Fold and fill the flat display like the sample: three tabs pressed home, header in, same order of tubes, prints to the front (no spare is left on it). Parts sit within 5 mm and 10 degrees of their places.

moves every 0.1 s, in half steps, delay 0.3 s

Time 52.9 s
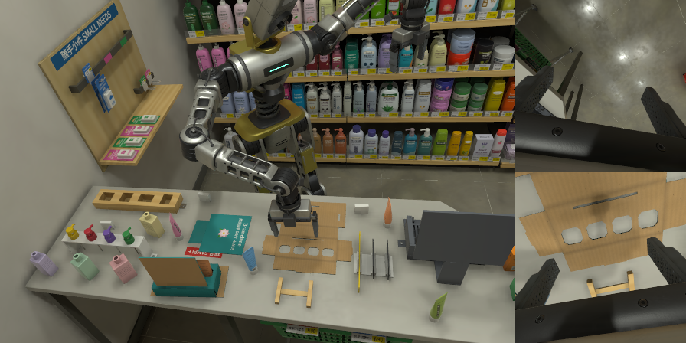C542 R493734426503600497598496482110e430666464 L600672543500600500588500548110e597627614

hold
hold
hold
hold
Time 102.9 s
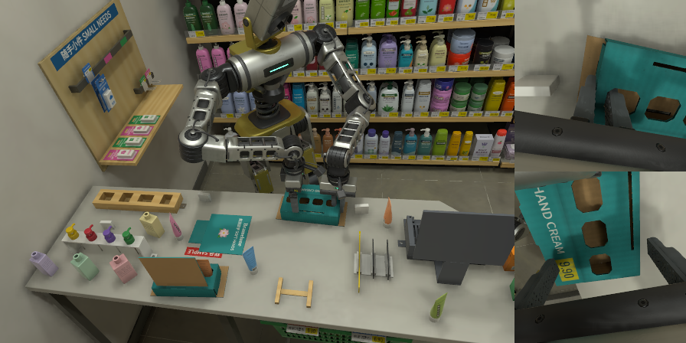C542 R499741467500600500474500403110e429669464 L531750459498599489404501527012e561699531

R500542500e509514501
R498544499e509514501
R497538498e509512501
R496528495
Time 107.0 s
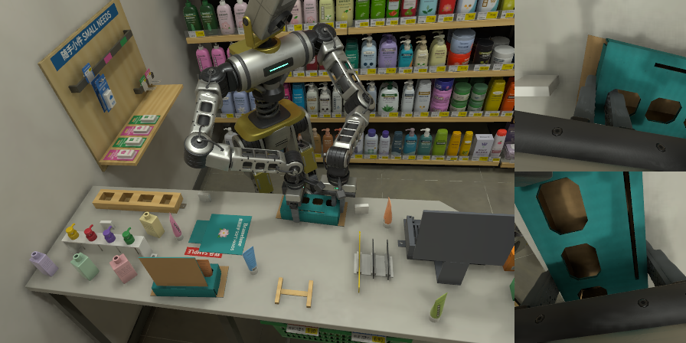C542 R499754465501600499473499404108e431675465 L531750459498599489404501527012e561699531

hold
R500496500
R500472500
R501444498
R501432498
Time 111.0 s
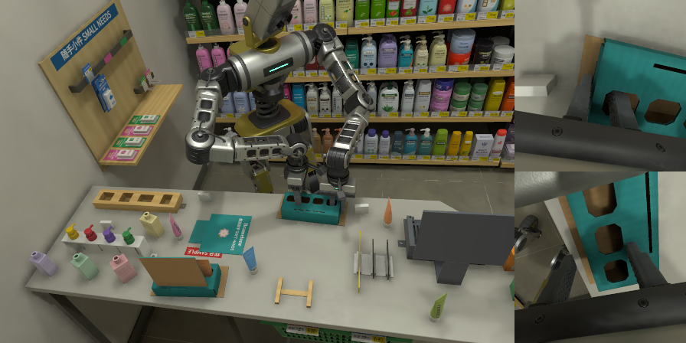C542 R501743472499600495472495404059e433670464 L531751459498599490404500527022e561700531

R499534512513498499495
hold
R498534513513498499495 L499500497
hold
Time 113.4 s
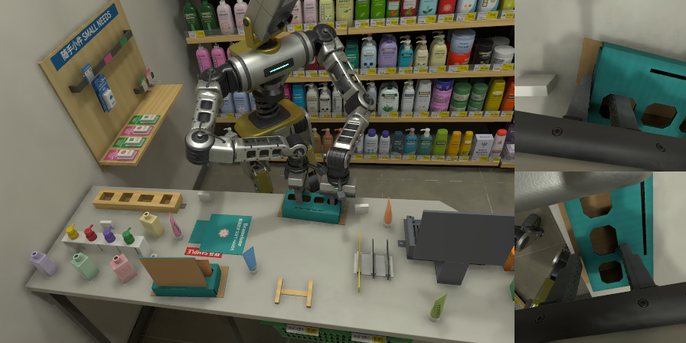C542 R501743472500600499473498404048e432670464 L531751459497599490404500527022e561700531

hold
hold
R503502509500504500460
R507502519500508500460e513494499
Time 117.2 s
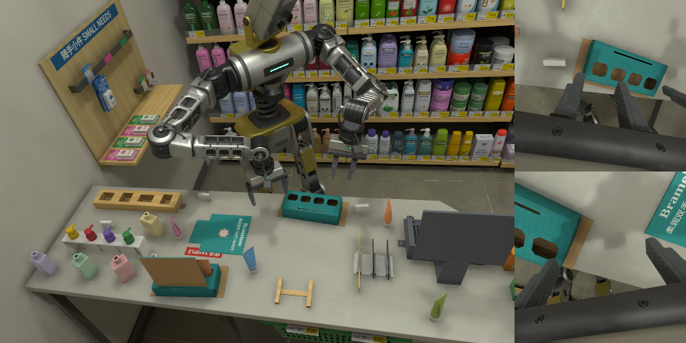C542 R470737467501600500402501481110e398666476 L534706460474594479405478521038e573685531

R412506477500588500500 L513386502494492530500
R409506478500588500500 L513384502493494532500
R409506478500586500500 L513388502494494530500
R412506477499586502500 L513408502496494524500
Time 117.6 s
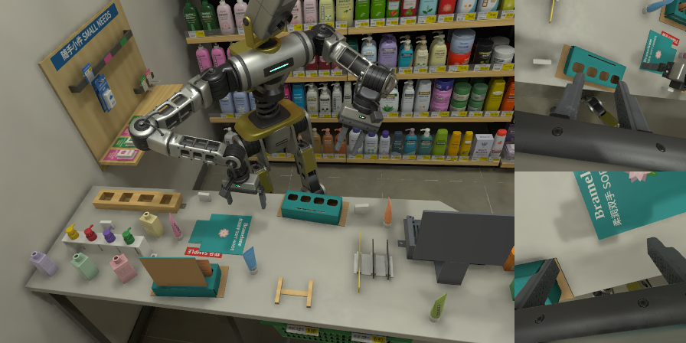C542 R451738463501600500411501545110e383665488 L537680460455585472411458517038e579675531

R412504477501586503500 L509434501498496518500
R411506479502586501500 L503466499498498511500
R413506478500584500500
R430504482500568500500
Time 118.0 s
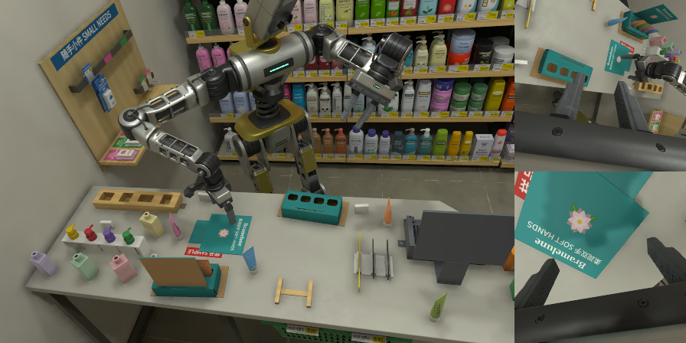C542 R431739458500600500458500591110e374664500 L540658460440573467420441515038e580667531

R450502488500548500500
R473502494499526502500e494506513 L503502499e499500502
Le498502499
hold
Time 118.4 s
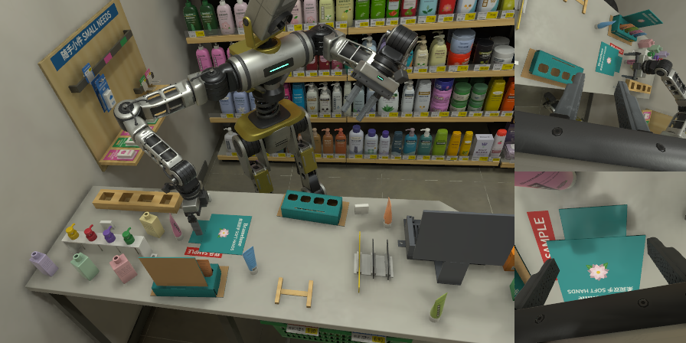C542 R414740454500600501513499599110e371662507 L540655460438571466422439515038e580666531

hold
hold
hold
L497500501
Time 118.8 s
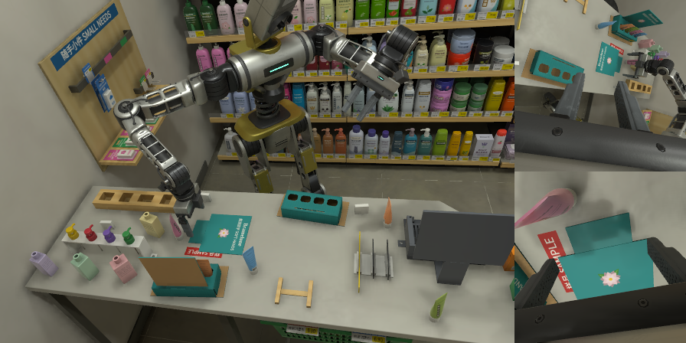C542 R412740454500600500520500598110e370663508 L540656460438571466422439515038e580667531

hold
R500498500 L499500502
hold
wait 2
R500514500
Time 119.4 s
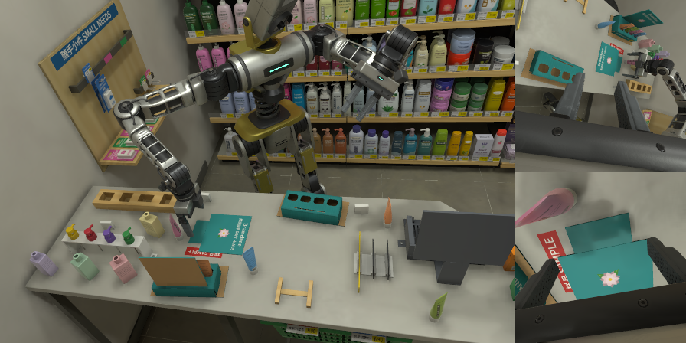C542 R412740454500600500520500598110e370663508 L540656460438571466422439515038e580667531

R502530501
R502544501
R502550501
R502548501
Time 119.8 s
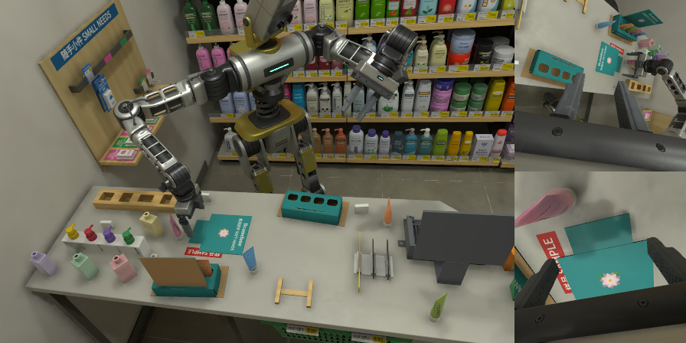C542 R412743454499600500520500598110e371663507 L540656460438571466422439515038e580667531

R500540500
R502528501
R500516500
R501506498
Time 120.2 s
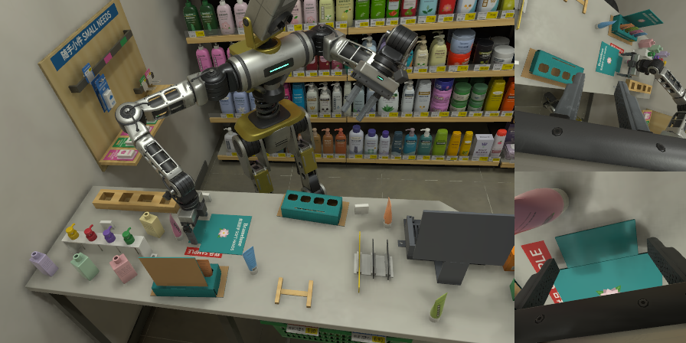C542 R412753454499600500520500598110e373664503 L540656460438571466422439515038e580667531

hold
hold
R500504500498500499497
hold
R501504498500500500497
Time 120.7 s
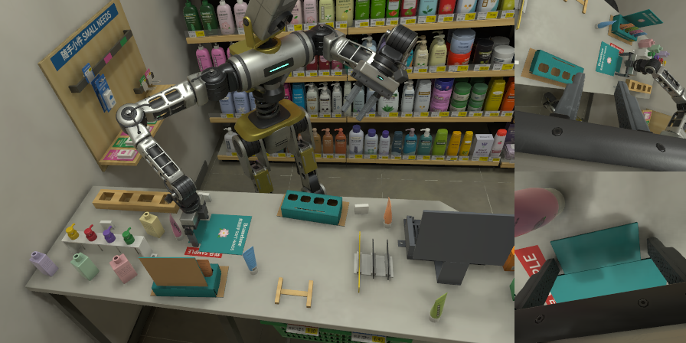C542 R412755454500600500520500598110e373664502 L540656461438571466422439515038e580667531

R501504498500500500497
R500504500500500500497
R500504500500500500497
R500504500500500500497
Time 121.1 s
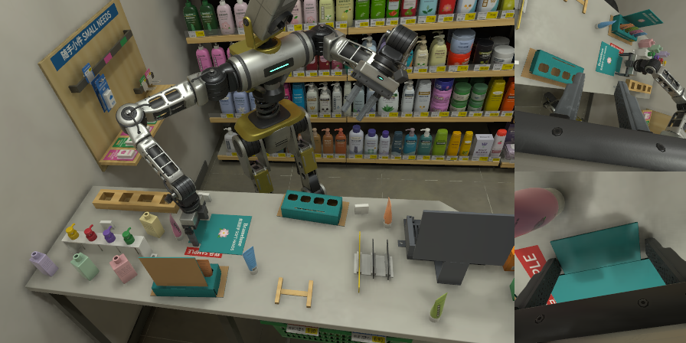C542 R413755454500600500520500598104e373664502 L540656461438571466422439515038e580667531

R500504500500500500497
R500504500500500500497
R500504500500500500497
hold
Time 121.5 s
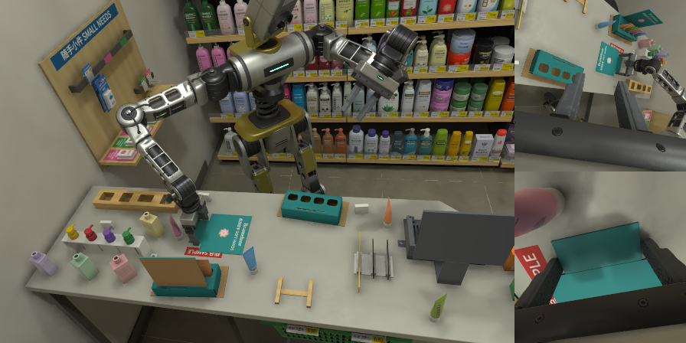C542 R413755454500600500520500598098e373664502 L540656461438571466422439515038e580667531

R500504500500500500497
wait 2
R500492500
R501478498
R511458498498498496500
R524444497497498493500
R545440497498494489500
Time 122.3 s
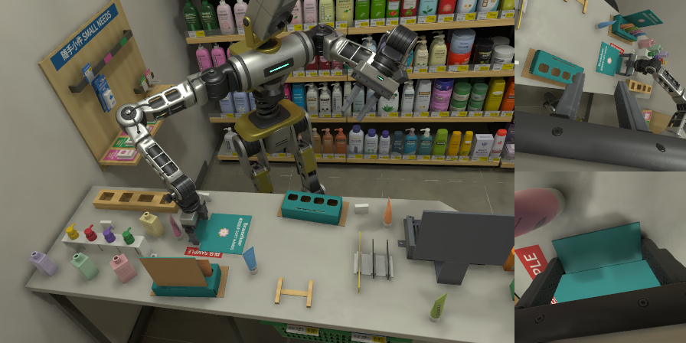C542 R413753454500600500520500598097e373664503 L540656460438571466422439515038e580667531

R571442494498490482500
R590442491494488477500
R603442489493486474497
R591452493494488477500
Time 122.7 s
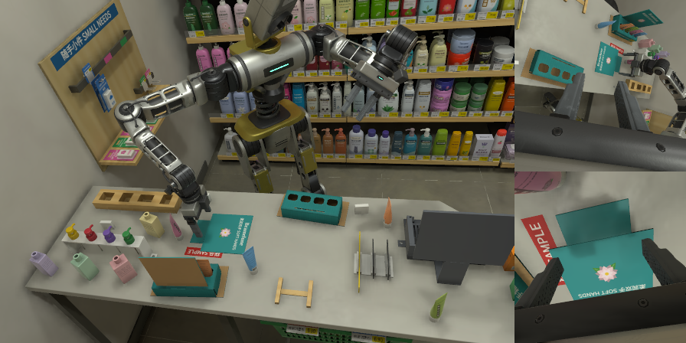C542 R422740453509600498515500599094e372663505 L540656460438571466422439515038e580667531

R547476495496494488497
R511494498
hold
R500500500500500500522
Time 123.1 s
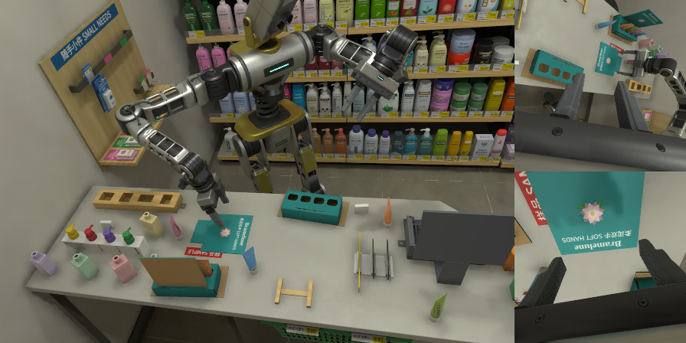C542 R440731451524597495508503600088e374663501 L540656460438571466422439515038e580667531

R489506502501502503500
R469518503502504508500
R445532507504506515500
R425542508507510519500
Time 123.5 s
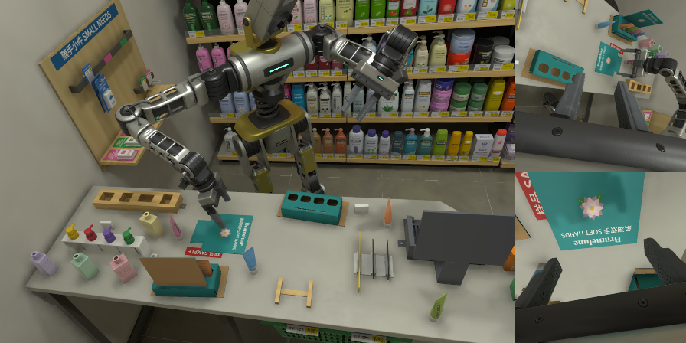C542 R439731451523597495508503600110e374663501 L540656460438571466422439515038e580667531

R418548508507510522500
R421550507504510522500
R436550506503508517500
R455550506502506511500
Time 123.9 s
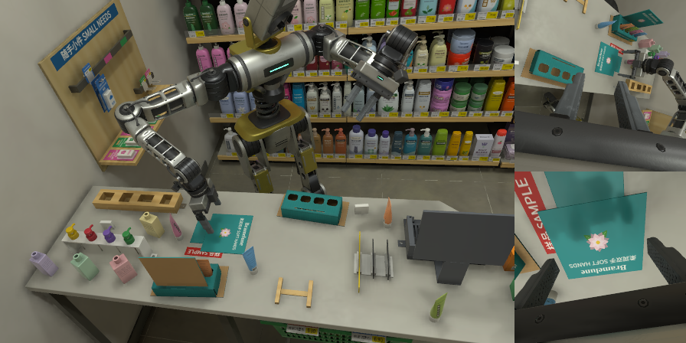C542 R424740453510599498514500599110e372663504 L540656460438571466422439515038e580667531

R476548503502504508500
R493542500
R498532499
R500522500
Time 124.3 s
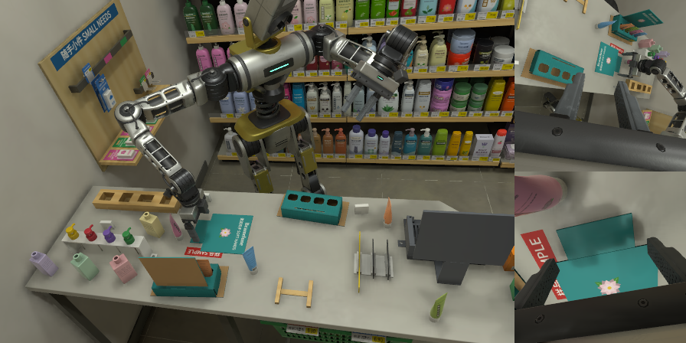C542 R414750454500600500519500598110e372663503 L540656460438571466422439515038e580667531

R500512500
R500508500498500499496
hold
R500508500500500500496
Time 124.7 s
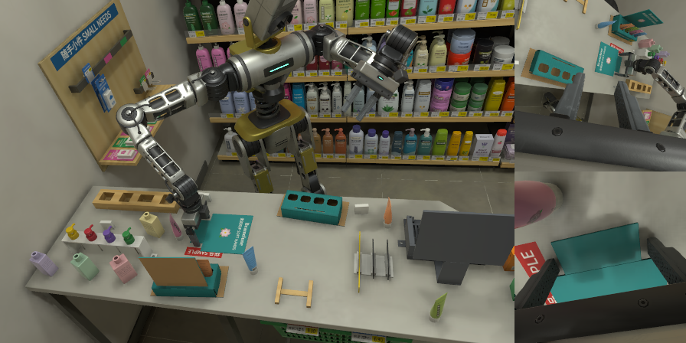C542 R414755454500600500519500598110e373664501 L540655461438571466422439515038e580667531

hold
R500508500500500500496
hold
R500508500500500500496
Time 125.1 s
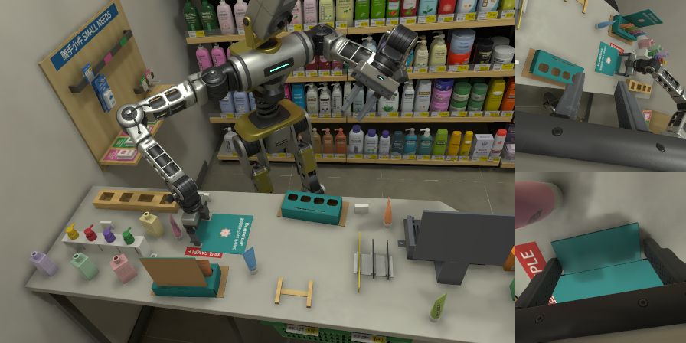C542 R414755454500600500519500598102e373664502 L540656461438571466422439515038e580667531

hold
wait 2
R500496500
R500484500
R503464499
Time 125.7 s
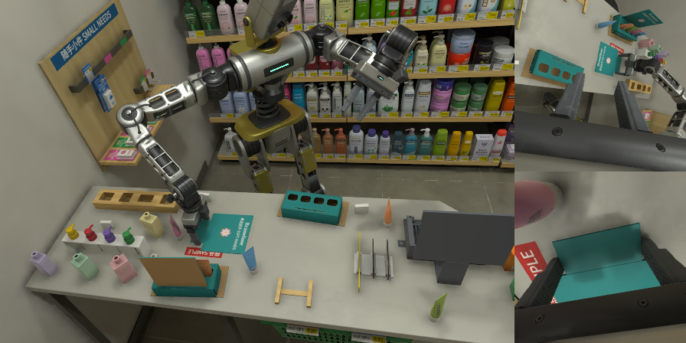C542 R414755454500600500519500598097e373664502 L540656461438571466422439515038e580667531

R508450498499498497500
R528444497498496492506
R552444494497494486500
R580442491494488479500
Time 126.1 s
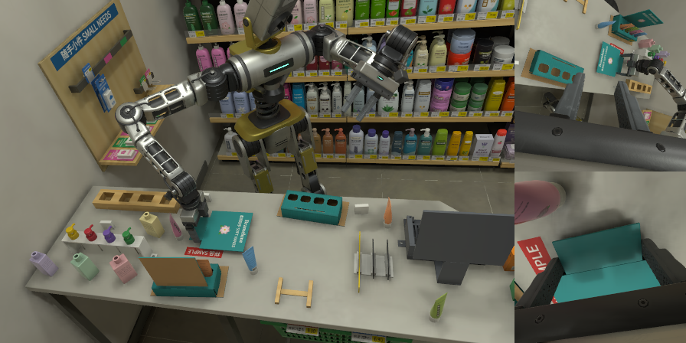C542 R414748454501600500518500598097e372663504 L540656460438571466422439515038e580667531

R602440491493486474500
R610440489493486471500
R612440491493484471500
R613440489491484470500
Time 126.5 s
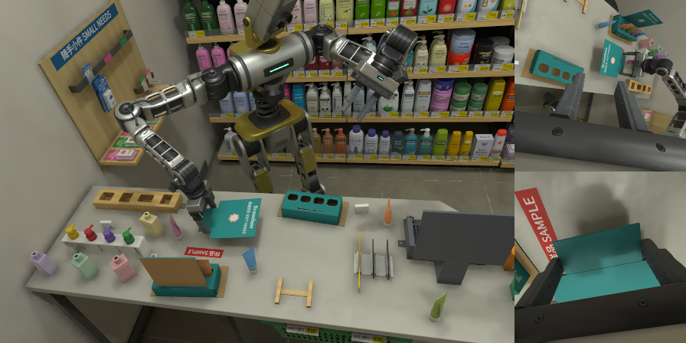C542 R430735452515599497511502599097e373663503 L540656460438571466422439515038e580667531

R611438488488486471500
R610438489488486471500
R609438491488486471500
R610438489488486471500e535492458 Le501500498
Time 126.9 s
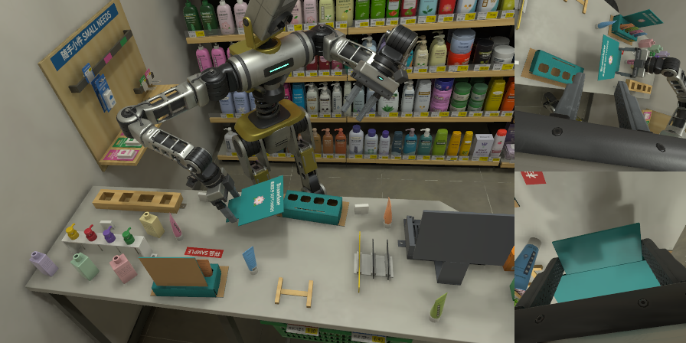C542 R455722450536593493501507600097e377664496 L540656460438571466422439515038e580667531

R610436489487488472500
R610436489486488471500
R610438489486488471500
R609436488484490473500
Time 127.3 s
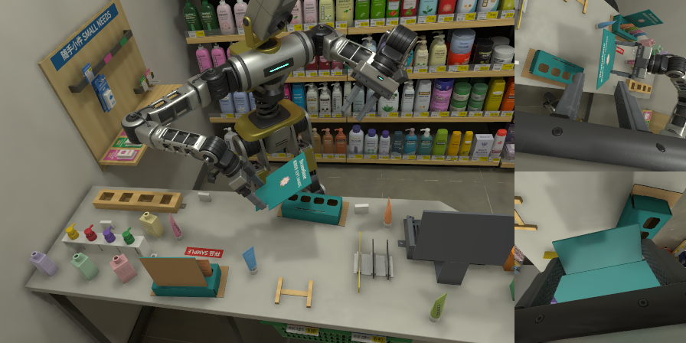C542 R479708447556582489493517598097e384663486 L540656460438571466422439515038e580667531

R605436491484490473500
R585448492487492477500
R559464494489494483500
R531482497e517494489 Le500500500
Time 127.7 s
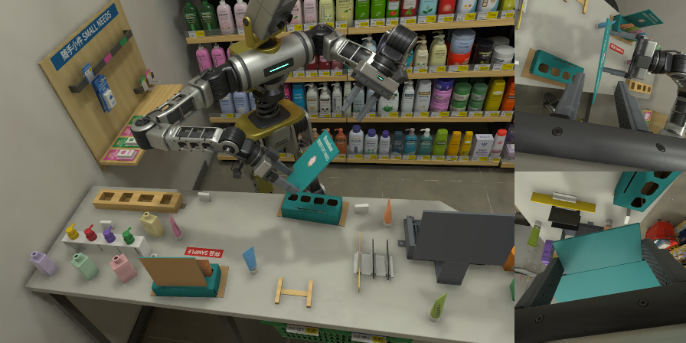C542 R503695445572568486490530595097e395662477 L540656460438571466422439515038e580667531

Re504492498
R500498500499500497500
hold
R498500499500500500500
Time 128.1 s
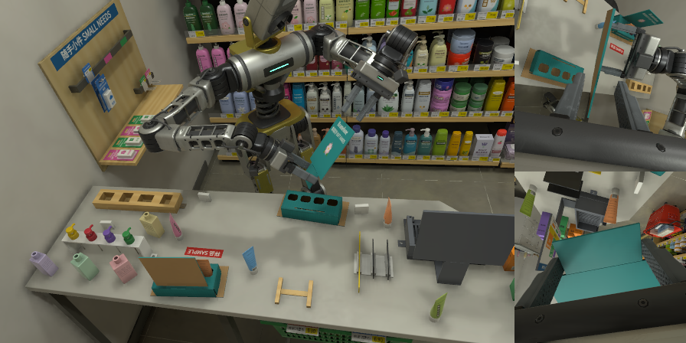C542 R511690444577562485490535593097e400661474 L540656460438571466422439515038e580667531

hold
R500500500 L495506497
L488512492
L481520489
L477526487
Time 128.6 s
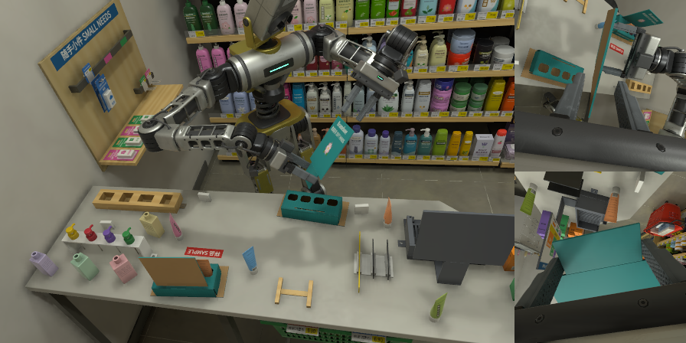C542 R511690444578561485490535593097e400662474 L540656460438571466422439515038e579667530

L477528487500502500500
L477526487
L481522489
L486516493
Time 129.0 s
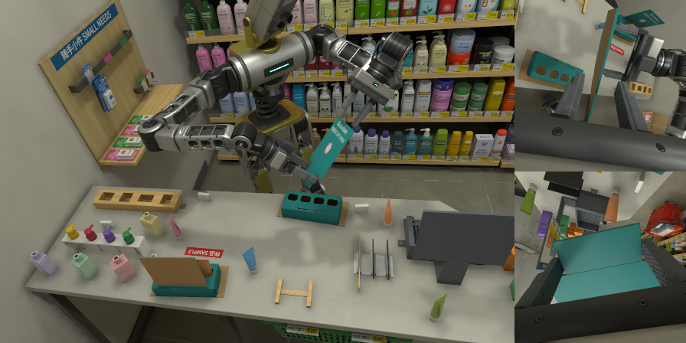C542 R511690444578561485490535593097e400662474 L536660458438571466422439515038e578670529

L492508497
hold
hold
L500500500500500500495
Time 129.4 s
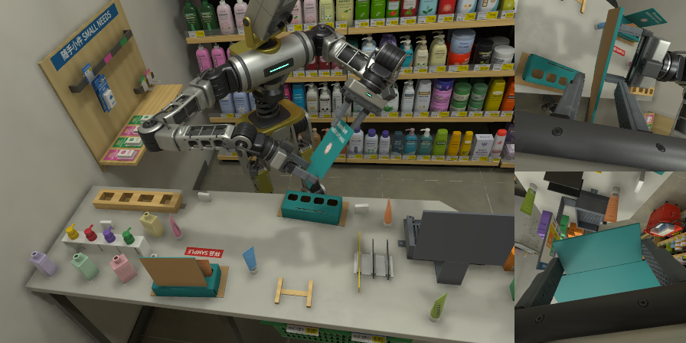C542 R511690444578561485490535593097e400662474 L532665456438571467422439515038e576672529

hold
L501500498500500500495
hold
L500500500500500500495
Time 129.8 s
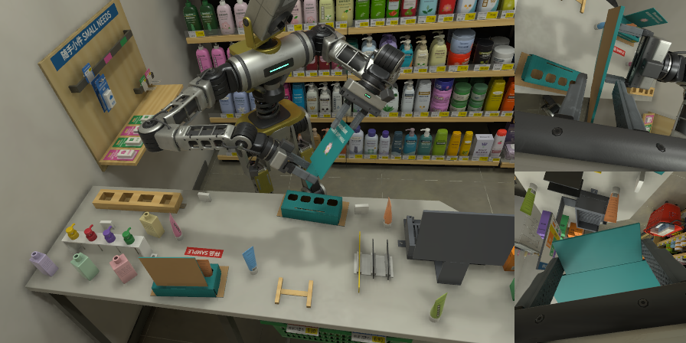C542 R511690444578561485490535593097e400662474 L532665456438571467422439515033e576672529

hold
L502500501500500500495
hold
L500500500500500500495
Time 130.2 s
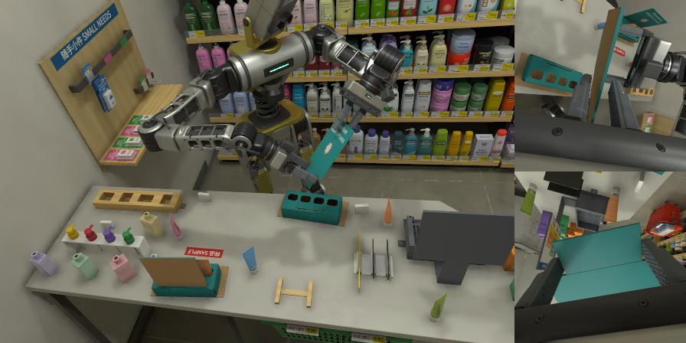C542 R511690444578561485490535593097e400662474 L532665456438571467422439516023e576672529

hold
L500500500500500500496
L500500500
L500500500500500500497
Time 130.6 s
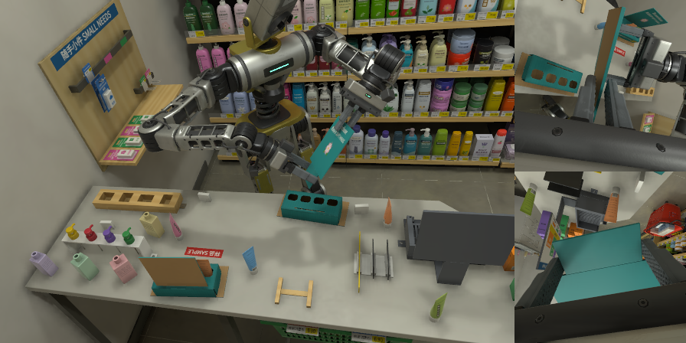C542 R511690444578561485490535593097e400662474 L532665456438571467422439515013e576672529

hold
L500500500500500500497
hold
hold
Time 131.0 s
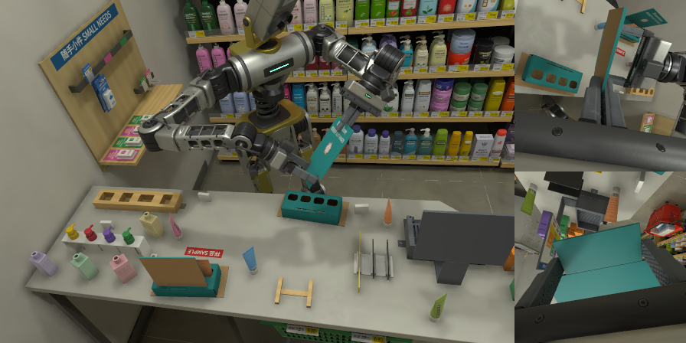C542 R511690444578561485490536593097e400662474 L532665456438571466422439515003e576672529

R500500500500500500513 L499500502499500502505
hold
L500500500
hold
R496498502
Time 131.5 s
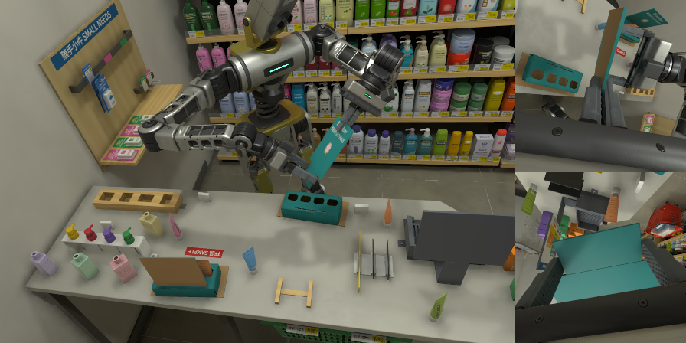C542 R511690444578561485490536593110e400661474 L532665456438571466422439515002e576672529

R488492504
R476482503
R467474507
R467472507
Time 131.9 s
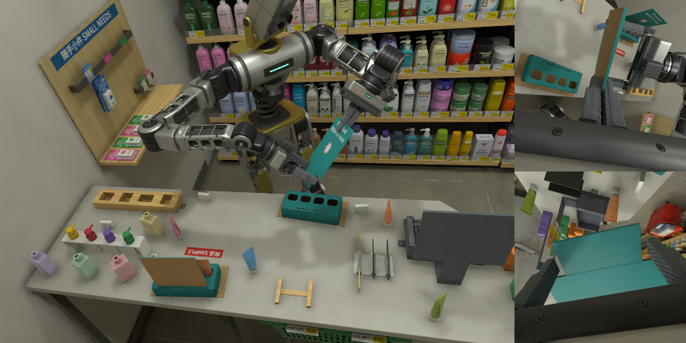C542 R510689444578561485490536593110e399661475 L532665456438570466422439515002e576672529

R472478506
R483486503
hold
hold
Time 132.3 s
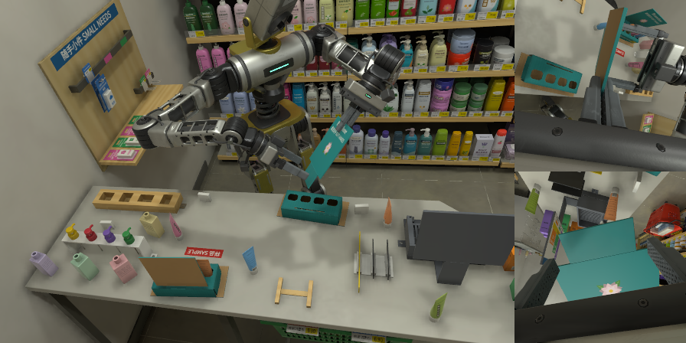C542 R504684446578561485490536593110e393660478 L532665456438570466422439515002e576672529

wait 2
B500500499
B500500490
B500500473
R496500499 L496500499 B500500456
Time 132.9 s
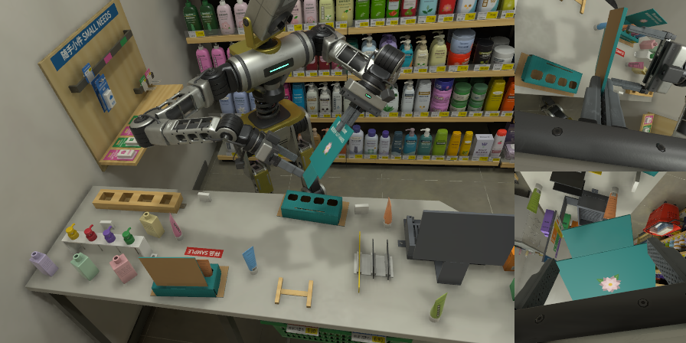C542 R502683446578561485490536593110e393660479 L532665456438570466422439515002e576672529

B500500444
B500500440
R500500500 B500500443
B500500453
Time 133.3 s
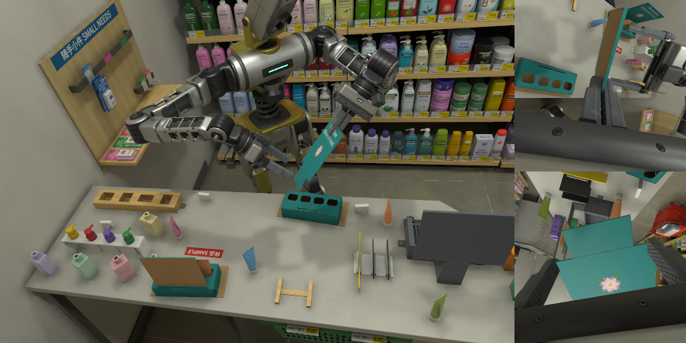C542 R490683444576561478499536593110e382660490 L520665452435570472424439523002e570672518

B500500468
L503500499500500500500 B500500486
R504500501
L504500501
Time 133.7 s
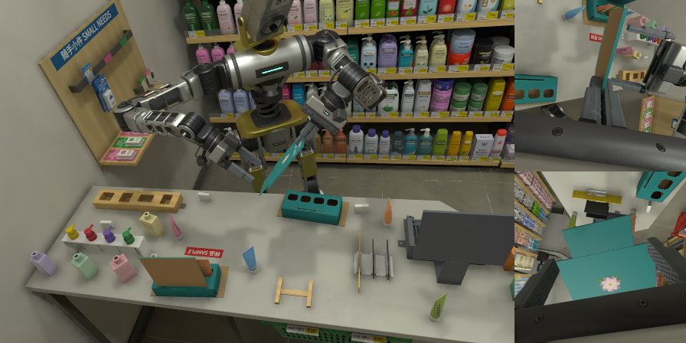C542 R468683445572561466514536592110e371660506 L500665447431571483429439534002e561672506

hold
hold
hold
R476510501491490511496 L504510508490508493500
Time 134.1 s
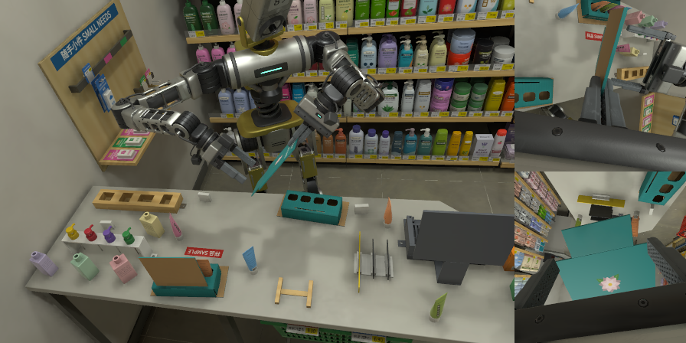C542 R467683445571561465515536592110e371660506 L499665447431571484429439535002e561672506

R446524502478478522500 L509524518478516486500
R412538502465466534496 L513536528465526477500
R390546503458456544500 L517544533456536468500
R380550504458450549496 L519550537456540466500
